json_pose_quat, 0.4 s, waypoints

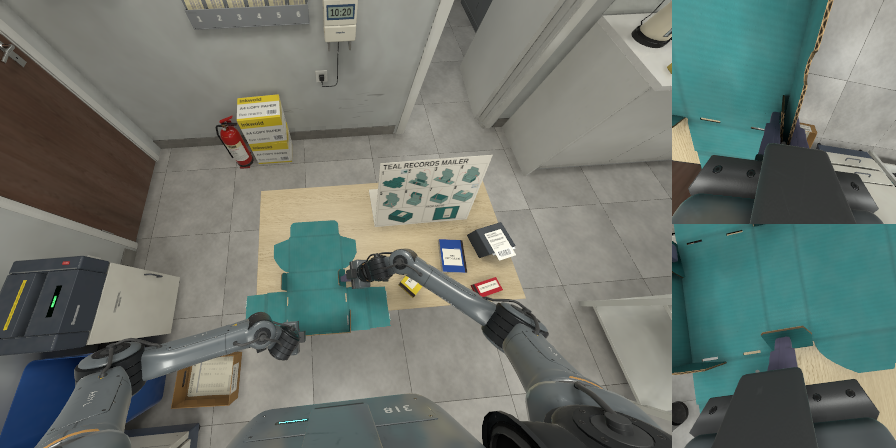R 326 -52 859, 0 50 -87, 100 -2 -1, 0. L 148 149 838, 1 0 -100, -100 1 -1, 14. Base. Camera 215 -5 1746, 36 -3 -93, -9 -100 0
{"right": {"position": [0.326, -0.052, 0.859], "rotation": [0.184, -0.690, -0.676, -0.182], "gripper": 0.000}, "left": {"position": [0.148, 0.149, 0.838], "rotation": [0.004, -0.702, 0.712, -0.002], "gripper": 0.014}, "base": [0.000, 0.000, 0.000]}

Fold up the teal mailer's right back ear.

{"right": {"position": [0.327, -0.017, 0.822], "rotation": [0.183, -0.690, -0.676, -0.183]}, "left": {"position": [0.147, 0.149, 0.838], "rotation": [-0.001, -0.702, 0.712, -0.002], "gripper": 0.000}}
